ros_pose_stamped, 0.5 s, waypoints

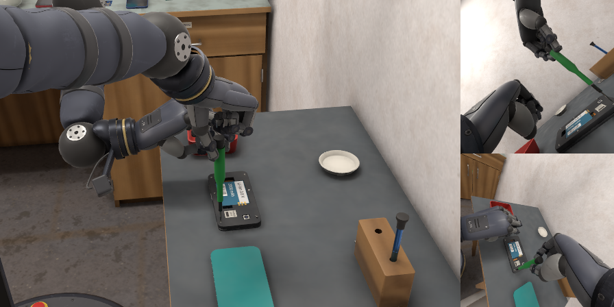R 441 -166 1026, 2 0 -100, 60 80 1, 1, tips 15 37 124, 16 62 125, 7 45 63, -10 43 56, -22 42 51. L 435 -48 961, 83 26 -49, -51 2 -86, 0, tips 21 -44 81, 17 -48 124, 6 -44 74, -10 -40 66, -23 -38 60. Base. Camera 509 -868 1489, -6 83 -56, 100 7 -1
right_pose: {position: {x: 0.4411, y: -0.1655, z: 1.0265}, orientation: {x: 0.318, y: 0.948, z: 0.003, w: 0.011}}
right_gripper: {position: 0.0010}
right_thumb: {thumb_x: 0.0153, thumb_y: 0.0372, thumb_z: 0.1243}
right_index: {index_x: 0.0157, index_y: 0.0617, index_z: 0.1248}
right_middle: {middle_x: 0.0067, middle_y: 0.0447, middle_z: 0.0631}
right_ring: {ring_x: -0.0098, ring_y: 0.0430, ring_z: 0.0561}
right_little: {little_x: -0.0218, little_y: 0.0415, little_z: 0.0509}
left_pose: {position: {x: 0.4349, y: -0.0484, z: 0.9608}, orientation: {x: -0.649, y: 0.570, z: -0.264, w: 0.430}}
left_gripper: {position: 0.0000}
left_thumb: {thumb_x: 0.0211, thumb_y: -0.0440, thumb_z: 0.0806}
left_index: {index_x: 0.0172, index_y: -0.0479, index_z: 0.1244}
left_middle: {middle_x: 0.0061, middle_y: -0.0437, middle_z: 0.0741}
left_ring: {ring_x: -0.0102, ring_y: -0.0404, ring_z: 0.0664}
left_little: {little_x: -0.0226, little_y: -0.0383, little_z: 0.0601}
base: {forward: 0.0000, left: 0.0000, turn_left: 0.000}

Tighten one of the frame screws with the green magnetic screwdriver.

right_pose: {position: {x: 0.4438, y: -0.1665, z: 1.0272}, orientation: {x: 0.029, y: 1.000, z: 0.007, w: 0.008}}
right_gripper: {position: 0.0000}
right_thumb: {thumb_x: 0.0185, thumb_y: 0.0563, thumb_z: 0.1171}
right_index: {index_x: 0.0185, index_y: 0.0439, index_z: 0.1182}
right_middle: {middle_x: 0.0067, middle_y: 0.0448, middle_z: 0.0631}
right_ring: {ring_x: -0.0100, ring_y: 0.0424, ring_z: 0.0557}
right_little: {little_x: -0.0212, little_y: 0.0408, little_z: 0.0515}
left_pose: {position: {x: 0.4356, y: -0.0486, z: 0.9611}, orientation: {x: -0.649, y: 0.570, z: -0.264, w: 0.430}}
left_thumb: {thumb_x: 0.0218, thumb_y: -0.0449, thumb_z: 0.0809}
left_index: {index_x: 0.0168, index_y: -0.0478, index_z: 0.1250}
left_middle: {middle_x: 0.0059, middle_y: -0.0439, middle_z: 0.0748}
left_ring: {ring_x: -0.0099, ring_y: -0.0403, ring_z: 0.0661}
left_little: {little_x: -0.0226, little_y: -0.0384, little_z: 0.0600}
base: {forward: 0.0011, left: -0.0001, turn_left: 0.000}
